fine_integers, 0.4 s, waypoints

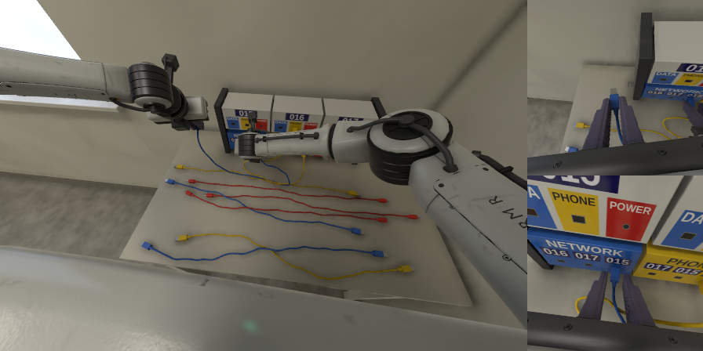R 625 93 74, 67 2 -74, 3 -100 0, 27. L 570 289 214, 60 16 -79, 26 -97 0, 15. Base. Camera 143 10 577, 58 8 -81, 14 -99 0
62502,9272,7383,-29213,-371,-11243,2674,57021,28856,21438,-28716,-3744,-9882,1485,0,0,0

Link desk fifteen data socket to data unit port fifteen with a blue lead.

58894,4125,15746,-29656,1947,-11382,2674,59027,22843,19353,-29541,-986,-10044,870,19,10,3
